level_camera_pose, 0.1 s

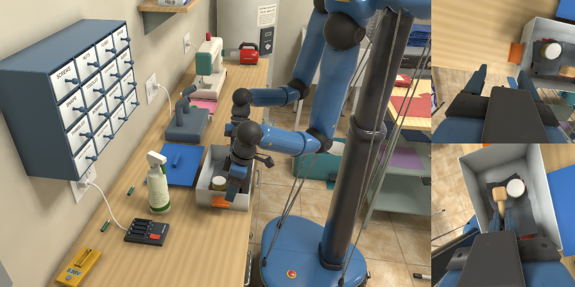R 71 766 1061, -12 89 -43, -96 1 28, 12. L 48 732 832, -20 98 4, 18 -1 98, 70. Base. Camera 884, 0 55 83, 100 0 0
R518691515488589457404501528012 L512683458480598504518499598070 B500500500

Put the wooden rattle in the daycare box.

R518700505492589456402501519000
